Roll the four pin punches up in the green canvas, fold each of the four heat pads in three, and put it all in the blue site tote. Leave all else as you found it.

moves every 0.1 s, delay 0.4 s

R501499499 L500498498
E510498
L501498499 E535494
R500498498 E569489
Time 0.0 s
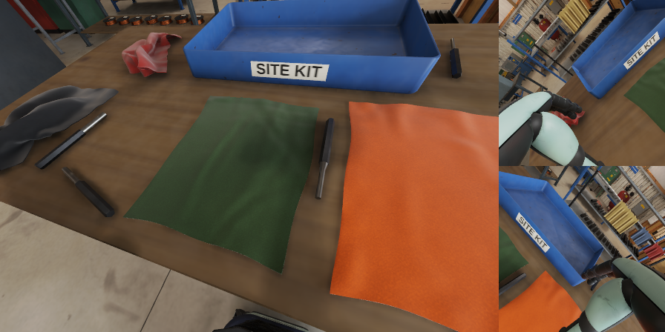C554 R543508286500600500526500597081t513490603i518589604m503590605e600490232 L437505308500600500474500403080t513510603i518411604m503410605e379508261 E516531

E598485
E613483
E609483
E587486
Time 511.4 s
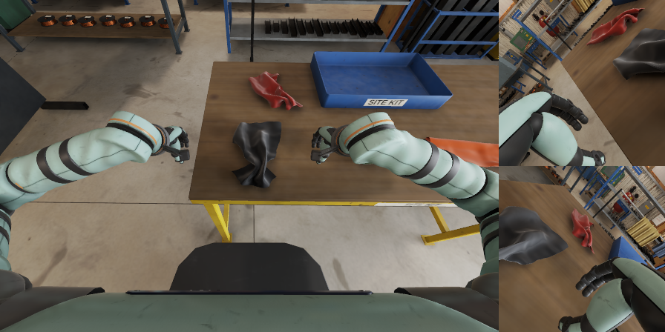C559 R547605324498600500501500600040t513513604i517566605m503566605e618580274 L455606325504600500499500400040t513487604i518434605m503434605e386575277 E500555

hold
hold
hold
hold
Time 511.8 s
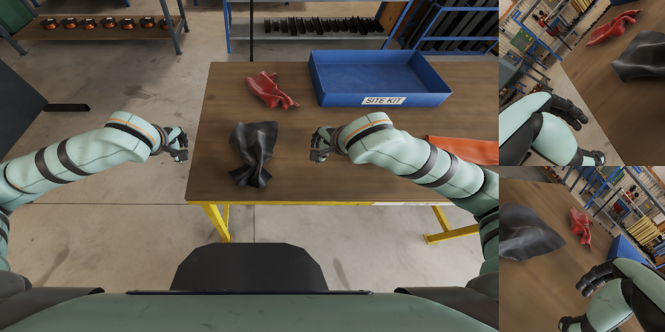C559 R545605324496600500501500600040t513513604i517566605m503566605e613580274 L453605325503600500499500400040t513487604i518434605m503434605e381575276 E500555

hold
R496499499500499500500t500504500i500496500m500496500 L507500499500503500500t500496500i500504500m500504500
R492500498501497500500t500507500m500498500 L515502498501507500500i500503500m500501500
R490502498501495499500t500502500i500498500 L522503499501510500500t501486498i500509499m500504499
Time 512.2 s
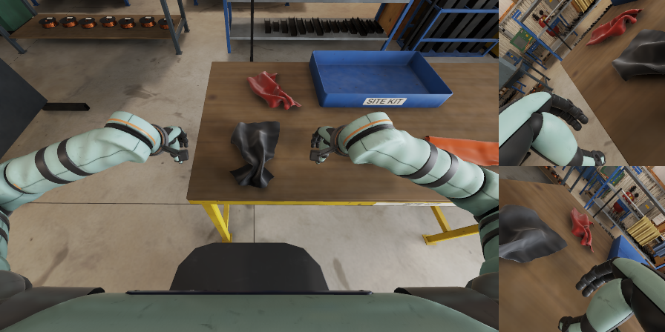C559 R546605324497600500501500600040t513513604i517566605m503566605e614580274 L453605325503600500499500400040t513487604i518434605m503434605e382575276 E500555

R488503498500495499500t500506500i500496500m500498500 L527504499501512500500t500499500i500501500m500500501
R488502499501495500500t501515497i500489498m500494499 L529505498501513500500t501490498i500507499m500504499
R488503498501494500500t500503500i500497500m500499500 L528506498500514500500t499505501i500498501m500501501
R488503498501494500500t500496500i500502500 L525506498501514500500m500501500
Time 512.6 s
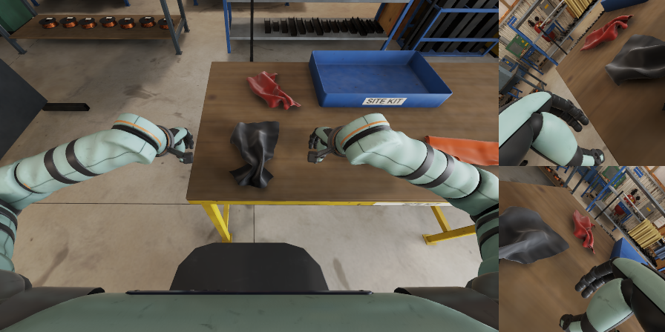C559 R544606324497600500498500600033t513517604i517563605m503563605e614580274 L458606325503600500492500400034t513484604i518437605m503436605e384577278 E500555

R488503498501494500500t499491502 L523506498501513499500
R488503498500494500500 L521506499501513499500t500503500i500498500
R489503498500495500500 L520506499500513500500
R490503498500495500500t500499500 L518506499500513500500
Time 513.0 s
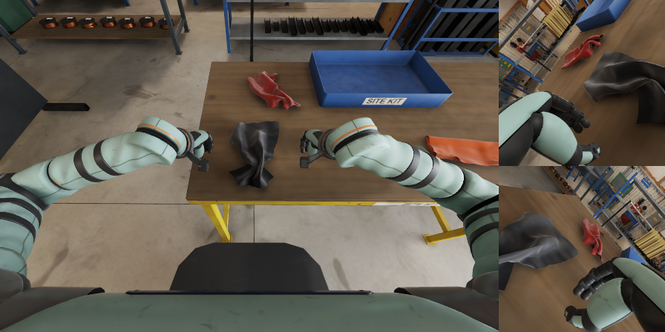C559 R538608324498600501489499599020t513525603i517556605m503560605e610583276 L470609325502600500471501404025t513478604i518441605m503439605e391581282 E500555

R491503498500494500500 L516507499501514500500
R491503498500494500500 L515507500501515500500
R492503498500495501500 L513506500500516500500
R493503498501495501500 L513506499500517499500
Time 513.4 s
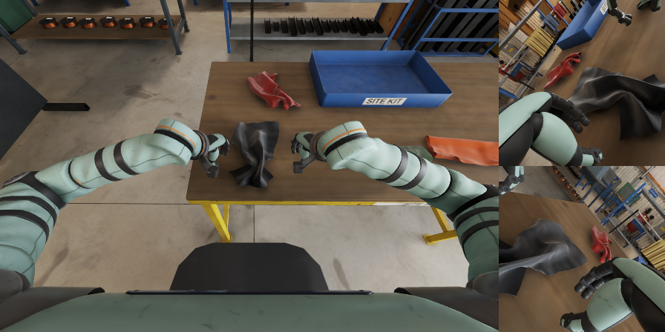C559 R533610324498600501481499598032t513517605i517561605m503562605e607585278 L480613325502600500453501412032t513483604i518438605m503438605e396584285 E500555

R493503498501495500500 L513506499500517499500
R493504497500495500500 L511507500500516500500
R493504497500495500500 L509508500501514500500
R492504497500495500500 L507510499501511500500
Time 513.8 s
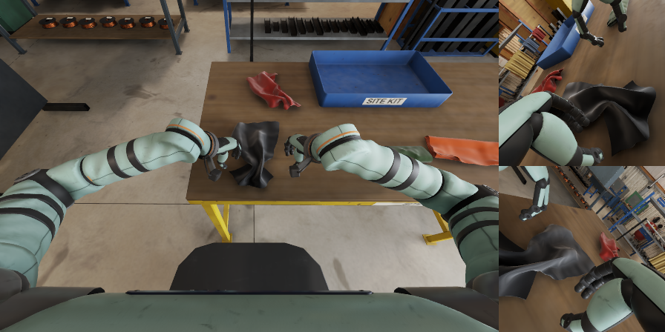C559 R529612323498600501473498596032t513517605i517561605m503562605e606587278 L486617325502600500433501426032t513483604i518438605m503438605e399585287 E500555

R492504496500495500500 L505511499500507500500
R492503496500496500500 L502512499500504500500
R492503497500496500500 L500513499
R493502498 L500512499
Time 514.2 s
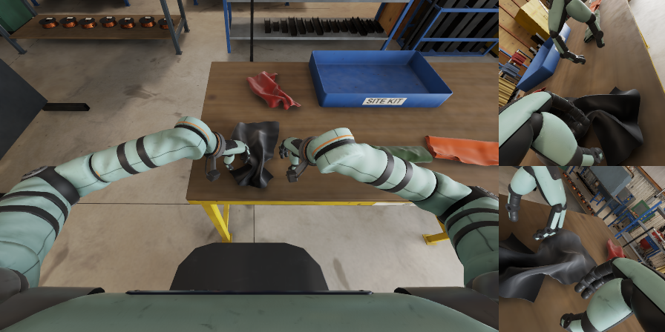C559 R526614322498600501465498594032t513517605i517561605m503562605e605588278 L491621325502600501418502443032t513483604i518438605m503438605e401585288 E500555

R495500498500498500500 L500510499
L500505499
R499499498
hold
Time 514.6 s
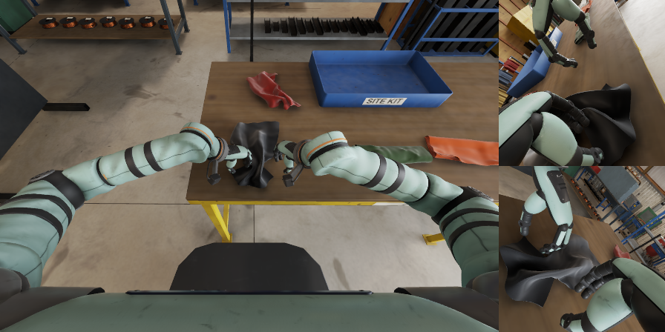C559 R523616321498600501459498591032t513517605i517561605m503562605e603589278 L492627325502600501415502448032t513483604i518438605m503438605e402587287 E500555

R500499499
hold
L500500499500499500500
L500502500500498500500
L500504501500497500500
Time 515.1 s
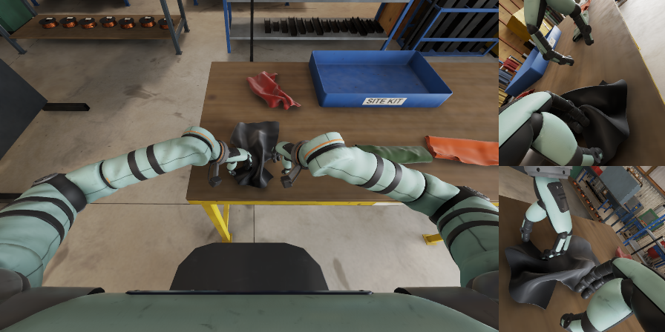C559 R522617321498600501458498591032t513517605i517561605m503562605e602590279 L492629325502600501415502448032t513483604i518438605m503438605e403589286 E500555

L500505501500496499500
L500505500500496500500
L500504500500496500500
L500502500
L500501500500499500500
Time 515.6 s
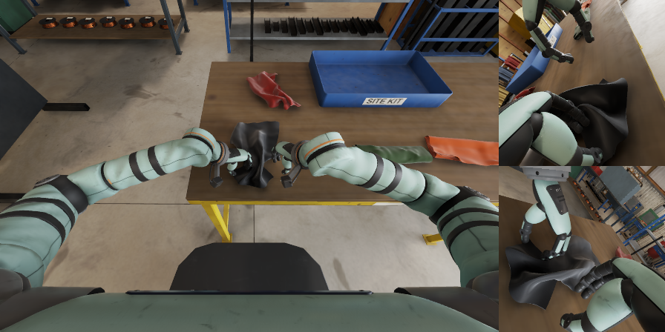C559 R522617321498600501458498591032t513517605i517561605m503562605e602590279 L492631326502600500416502445032t513483604i518438605m503438605e403590286 E500555

L500500499500499500500
hold
hold
L500499499
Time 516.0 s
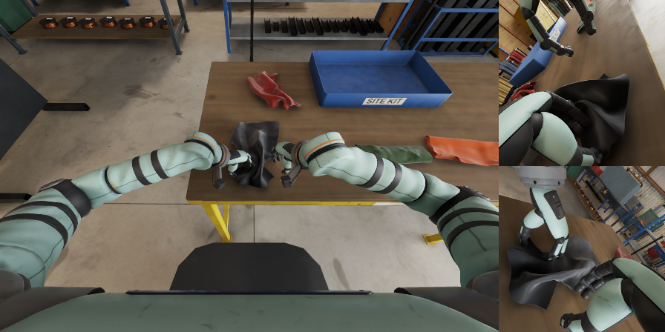C559 R522617321498600501458498591032t513517605i517561605m503562605e602590279 L492633326502600500419502441032t513483604i518438605m503438605e404592284 E500555

L500500499
L500501499
L500502499
L500502499
L500502499
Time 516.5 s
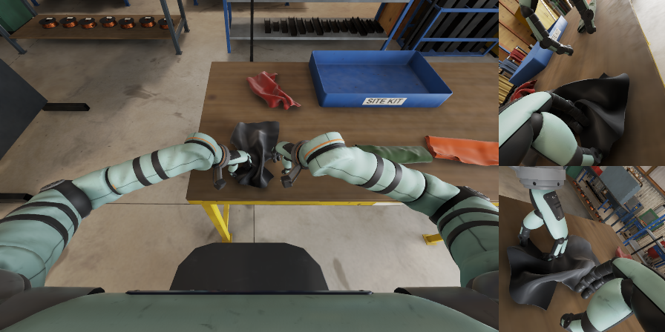C559 R522617321498600501458498591032t513517605i517561605m503562605e602590279 L492633326502600500420502440032t513483604i518438605m503438605e404592284 E500555

hold
hold
Lt501499501
hold
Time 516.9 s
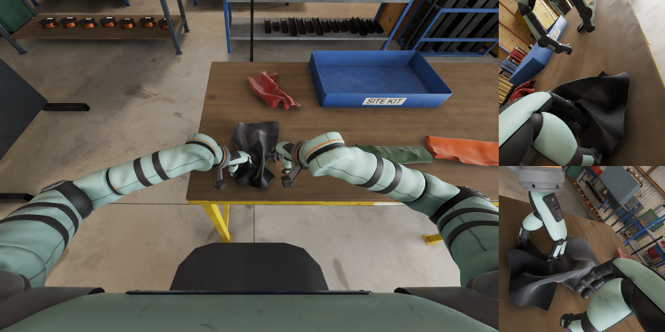C559 R522617321498600501458498591032t513517605i517561605m503562605e602590279 L492634326502600500420502440032t512483604i518438605m503438605e404593284 E500555

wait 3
Lt501493500i500506500m500505500
Lt500488500i500512500m500511500
L500502500t500487500i500512500m500512500
L500501500t501494499i500502500m500501500
Lt501488497i500506498m500503499
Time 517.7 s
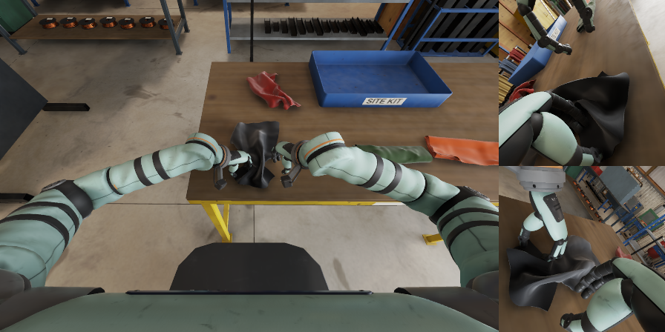C559 R522617321498600501458498591032t513517605i517561605m503562605e602590279 L492634326502600500420502440032t512483605i518438605m503439605e405593285 E500555

Lt502484495i499509497m500504498
Lt502484495i499510497m500506498
L500501499
Lt501495498
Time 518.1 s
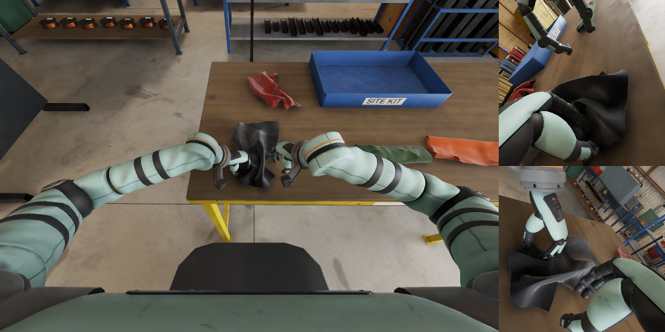C559 R522617321498600501458498591032t513517605i517561605m503562605e602590279 L492634326502600500420502440014t512475605i518448606m503447605e405593285 E500555

L500500499
L500501500t500508503i501496502m500497502
L501501500t500503501i501499500m500498501
Lt501497499i500502499m500500501
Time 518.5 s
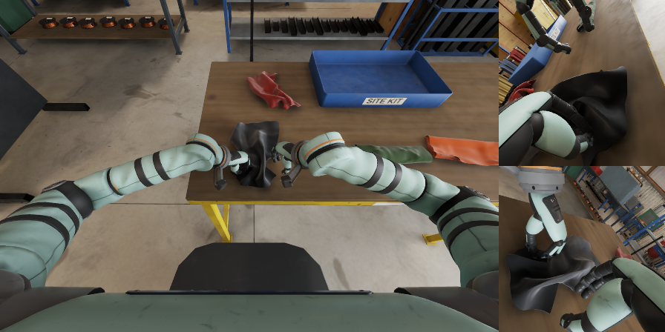C559 R522617321498600501458498591032t513517605i517561605m503562605e602590279 L492634326502600500420502440000t513463602i517455604m503452603e405593284 E500555

L500502500t501492497i500505498m500502500
L500502500
Lt501494498
L500501499
hold
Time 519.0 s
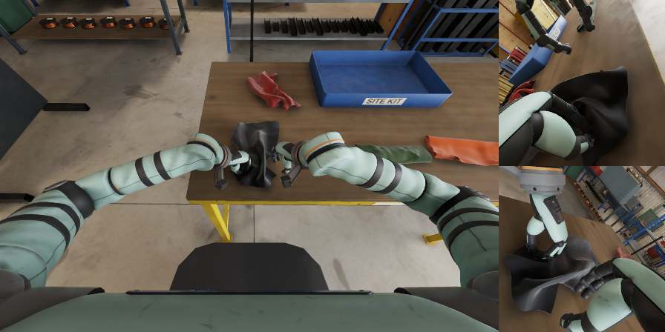C559 R522617321498600501458498591032t513517605i517561605m503562605e602590279 L493634327502600500420502440000t513465602i518455604m503452603e405593284 E500555

hold
hold
Lt501496499
Li499502500
Lt501497499m500499501
hold
Lm500500501
L499502500i500502499
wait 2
L497499499500498501500
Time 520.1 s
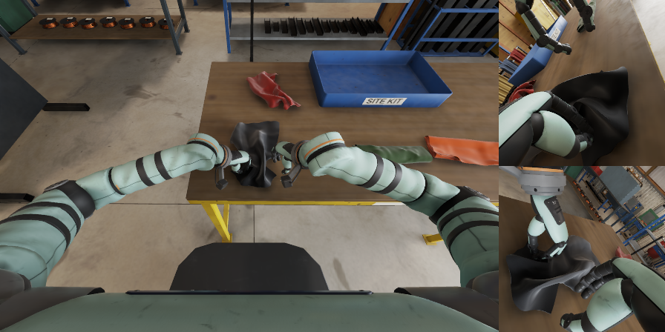C559 R522617321498600501458498591032t513517605i517561605m503562605e602590279 L493634327503600500420502440000t512463602i517456604m503454603e405593285 E500555

L494496498500495501500
L491493496499493500500
L490491495499491500500
L490492494500490500500t501505502i500498501m500500501
L493496496500494500500t501502502i500501501m500503501
L498498498500498500500
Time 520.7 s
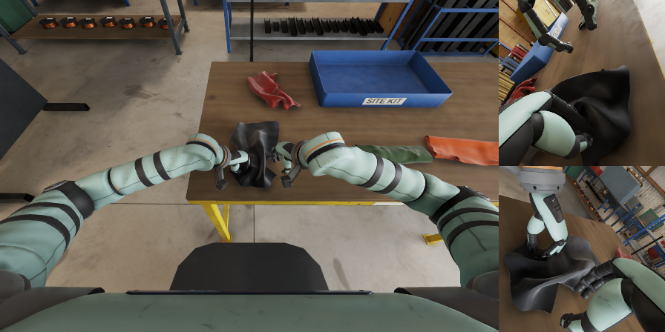C559 R522617321498600501458498591032t513517605i517561605m503562605e602590279 L492634327502600500422502437000t512463602i517455604m503454604e405593284 E500555

Lt500499501i500503501m500504500
Lt500500501i500501500m500501500
Rt500504500i500497500m500497500 Lt500499499i500501499
R499501499t500505500i500495500m500495500 Lt500500499i500499500m500498500
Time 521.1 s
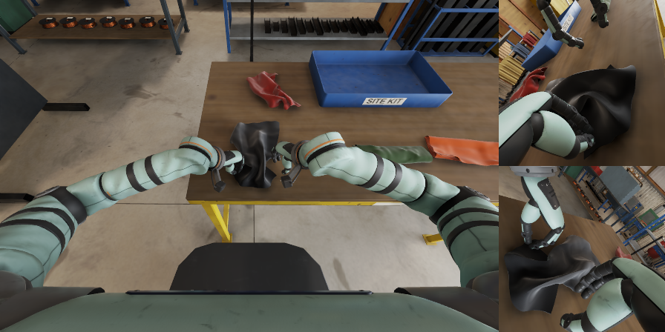C559 R522617321498600501458498591032t513517605i517561605m503562605e602590279 L488631325502600500430501429000t512465603i517454605m503454605e402594281 E500555

R497504500500500501500t500505500 L501498499t500502500i501494501m500496500
R496506501499501502500t500505500i500495500m500495500 Lt501502500i500496500m500496500
R496507502499501502500t500505500i500495500m500495500 L501498499i500495500
R496508501i500495500m500495500 L501498500i500496499m500498500
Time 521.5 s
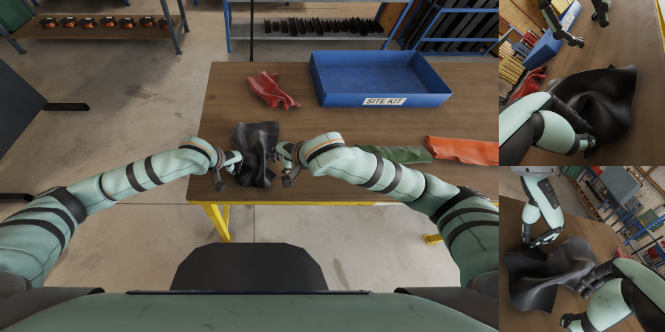C559 R522617321498600501458498591031t513518605i517561605m503562605e602590279 L488631325502600500430501428000t512466605i517457606m503457605e402594281 E500555

R497508501500501501500t500504500i500495500m500495500 L501498500t500501500
R497508501t500504500i500495500m500495500 L501499499i501497499
R497508500500501501500t500505500m500495500 L501499499
R497508500t500502500i500498500m500499500
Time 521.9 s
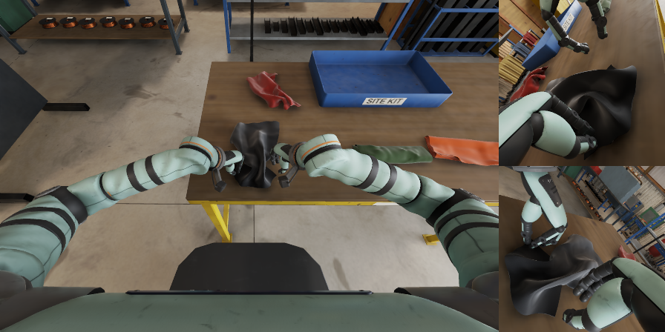C559 R520620322496600500459499591019t513524605i517555605m503555605e601592278 L488631325502600500430501428000t513468604i517457606m503453605e402594282 E500555

R498509500500501500500m500499500 L501499500
R498509500t500502499i500498499
R499509500t500508497i500495498m500497499 L500500499
R499508499t500501500i501500500m500499500 L500501499
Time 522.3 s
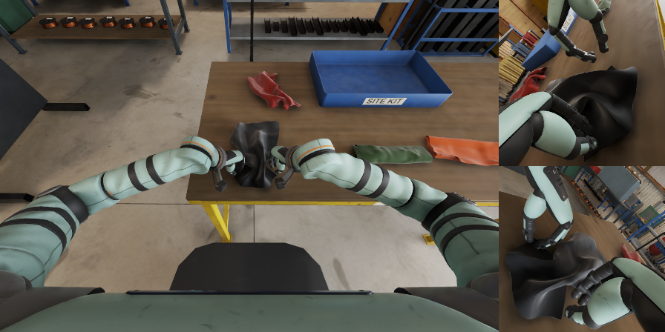C559 R519624323494600499460498592008t513528605i517549605m503549605e600594277 L489631325502600500430501428003t513469604i518453605m503452605e403594282 E500555

R499508498t500504499i500498499m500499499 L500501499
R499507499t501507498i500496499m500498499 L500501499
R499506499t501511496i499493497m500497498 L500502499
R500504499m500497499 L500502499
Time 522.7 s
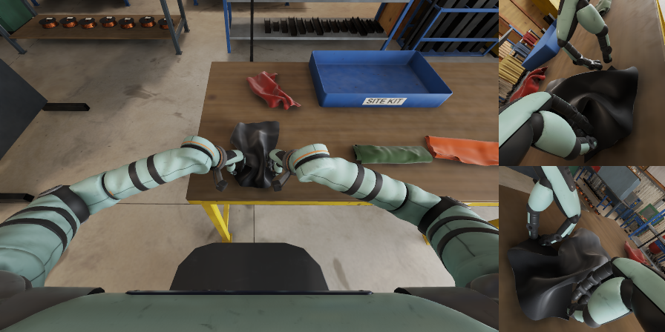C559 R518629323495600499461499592003t513531604i517547605m503548605e598596275 L489632325502600500430501428003t513469604i518453605m503452605e403594282 E500555

R500502499t500494502i500503501m500502501
hold
L500499499
Rt500497501m500501501
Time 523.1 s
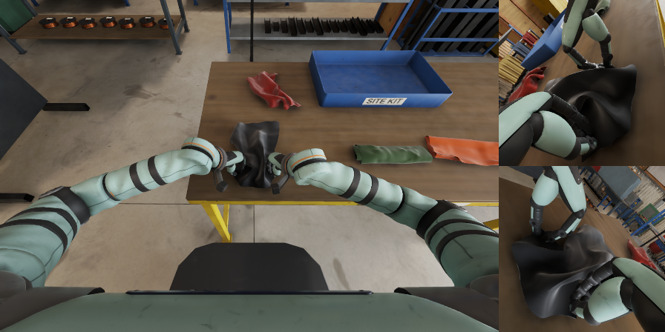C559 R518633323494600499461499592000t513537603i518544604m503546604e598598274 L489633325502600500430501428003t513469604i518453605m503452605e403595281 E500555

hold
hold
R500500499 L500499499
L500500499
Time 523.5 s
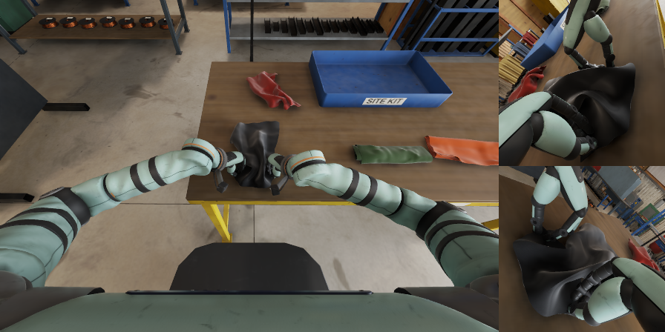C559 R518633323494600499461499592003t513532604i517547605m503547605e598598274 L489633325502600500430501428003t513469604i518453605m503452605e403595281 E500555

R500500499
L500500499
R500500499500501500500
L500500499
hold
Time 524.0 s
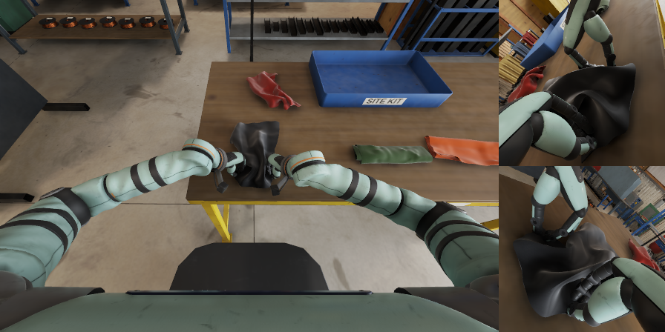C559 R518634323494600499461499592004t513531605i517547605m503548605e598598273 L489634325502600500430501428003t513469604i518453605m503452605e403595281 E500555

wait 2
L499500499501499500500
R501500499500502500500 L496500499501496500500
R502500498500504500500 L494500498500493500500
R503500498500505500500 L493500498500492500500
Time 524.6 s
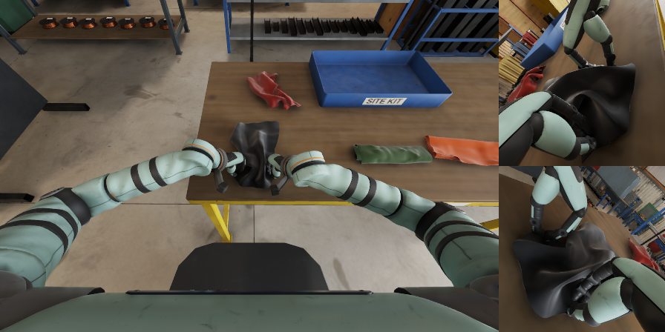C559 R518634323494600499462498592004t513531605i517547605m503547605e598598274 L489634325502600500430501428003t513469604i518453605m503452605e403595281 E500555

R503500498500504500500 L492500498500492500500
R503500498500504500500 L492500497500492500500
R503500498500505500500 L493500497500492500500t499502501
R503500498500505500500 L492501497500492500500
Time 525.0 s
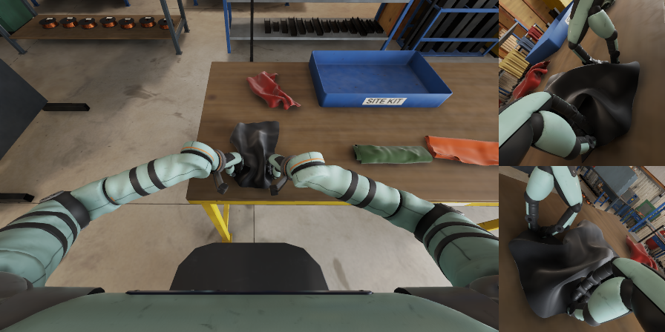C559 R518634323494600500465498594003t513531604i517547605m503547605e597599273 L487634325502600500436502423003t513468604i518453605m503452605e403596280 E500555

R502500498500505500500 L492501497500491500500m500500501
R502500498500505499500 L492501497500491501500t499503501
R503500498500504499500t499499500m501501501 L492501497500492501500
R503500498500504500500 L492501497500492500500
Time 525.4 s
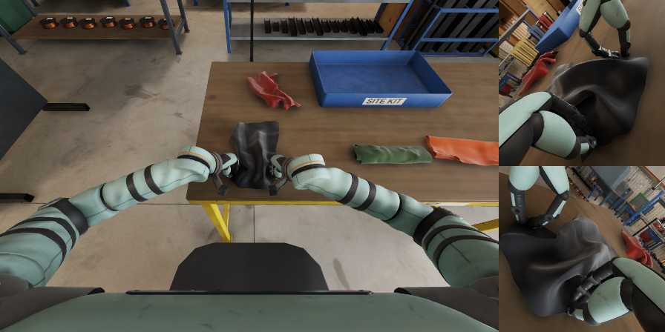C559 R519634323494600500472498596003t513531604i517547605m503547605e597600271 L484634324503600500445502416002t513468604i518453605m503452605e402598277 E500555

R503500498500505500500 L492501497500492500500t499503500
R503500498500505500500 L492501496500492501500
R502500498500505500500m499501501 L492501496500491501500t499504500
R502500498500504500500 L492500497500491500500t499503501
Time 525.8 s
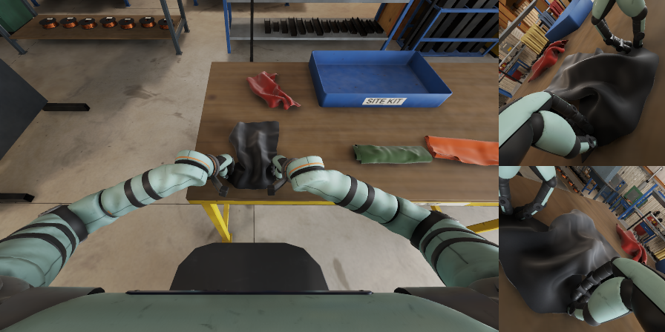C559 R520634322495600500478499598003t513531604i517547605m504547605e596602270 L481634324502600501457502410002t513468605i518453605m503453605e402600274 E500555

R503501497500504500500 L493500497500492500500
R503501497500505500500 L493501496500492500500m500499500
R503500498500505500500m500502501 L492501496500491500500t500501500m500499500
R503500498500505499500 L492501497500491501500
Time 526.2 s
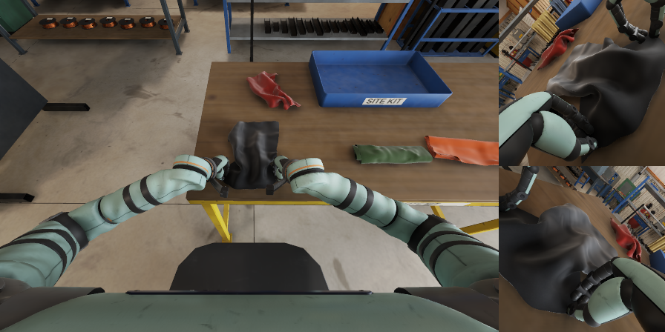C559 R521634322494600501486498599004t512531604i517547605m504547605e595604269 L478634322502600501468502405004t512470604i518453605m503453605e402602270 E500555

R502501498500504499500 L493501497500493501500m500499500
R501501499500502500500
hold
Rt500500501 L499500499500499500500
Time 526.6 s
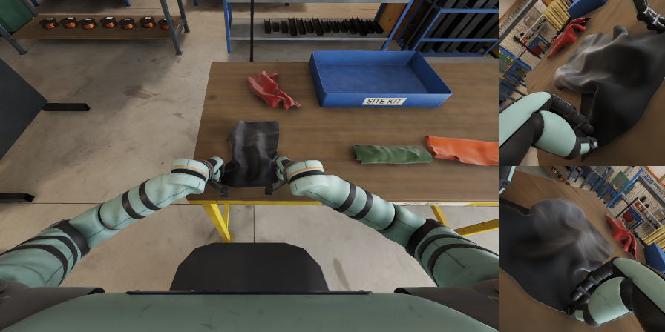C559 R523634321494600501493498600004t512531604i517547605m504547605e594605267 L475634321503600501481502402004t513469605i518453605m503452605e403605267 E500555

Lt498502501
Rm499502501
R501500499 Lt497501501
R501499499t500499500 L500499499
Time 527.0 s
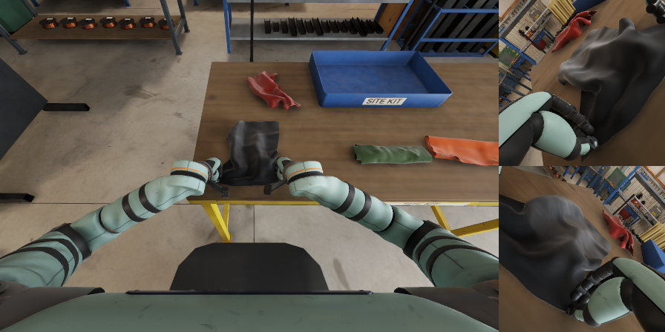C559 R523634321495600502495498600004t513531604i517547605m504547605e593606266 L474634321502600501485501401004t514469604i518453605m503452605e403606266 E500555

R500497499 L500497499
R500495499 L500495499
R500494499m501500500 L500493499m500501500
R500494499m501499499 L500493499t501499499
R500494499 L500494499
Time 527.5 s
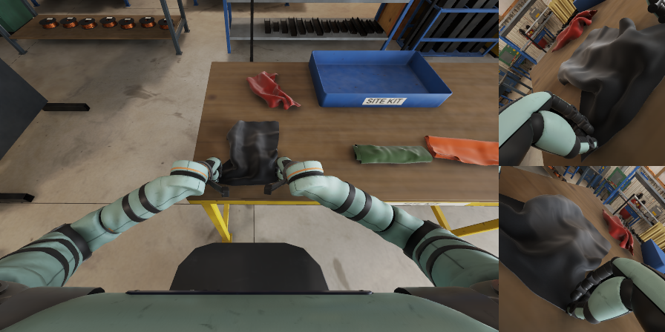C559 R523634321495600501495498600004t513532605i517547605m503548606e593606266 L473634321502600501486501401004t512469605i518453605m503452605e403606265 E500555

R500495499 L500496499t502499499
R500496499 L500497499
hold
hold
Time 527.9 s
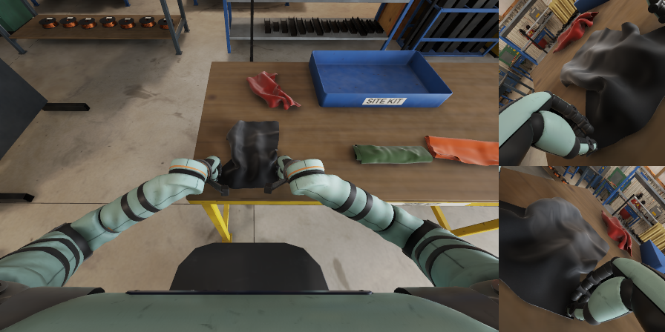C559 R523632321495600501495498600005t513531605i517547605m504549605e593606266 L473632321502600501486501401004t511470605i518453605m503452605e404606266 E500555

R499499500i500501500m500501500 L501498500t500502500i500498500m500498500
R498499501500499500500t500494499i500507500m500506500 L502498501t500507500i500493500m500493500
R497498501500497500500t500488499i500512500m500512500 L503499501501501500500t500513500i500487500m500488500
R497498501500497500500t500483499i500517500m500513500 L504499501t500517500i500483500m500485500
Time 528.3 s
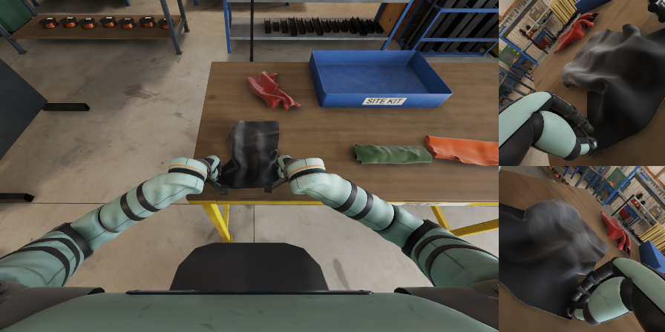C559 R523631321495600501495498600004t513531605i517547605m504548605e593606266 L473631321502600501486501401003t513469604i518453605m503453605e404606266 E500555

R496498502500497500500t500485500i500514500m500514500 L504498501m500486500
R496498502500497499500 L504498501500501500500m500491500
R497499502501497499500m500505500 L505498501
R496498502501497500500 L505498501
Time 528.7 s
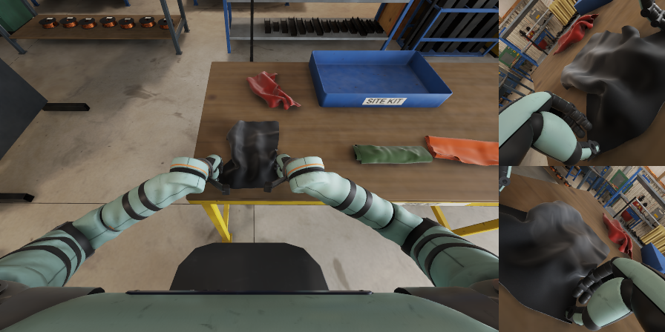C559 R522631321495600501493498600019t513524604i518555605m504556605e592606267 L474631321502600502485502401019t513477604i518444605m503445605e404606266 E500555

R496498501500497500500 L504498501
R496498501500497500500 L504498501500501500500
R496498502500497500500 L504498501
R496498502500497499500 L504498501500501499500
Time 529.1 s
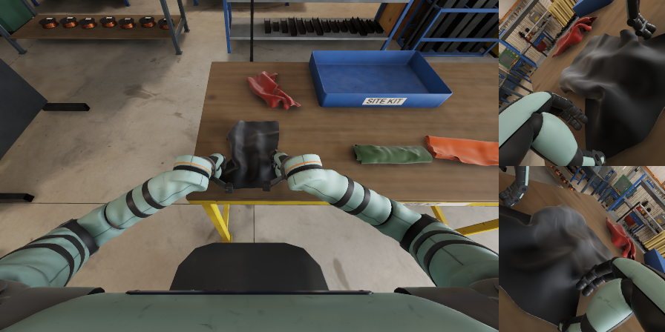C559 R521631323496600502488498599042t513512604i518566605m504566605e592605269 L477630322502600502484502401041t513487604i518434605m503433605e406606268 E500555

R497498501500497499500 L504498501
R497498501500497500500 L503499500
L502499500
R499499500 L502498500
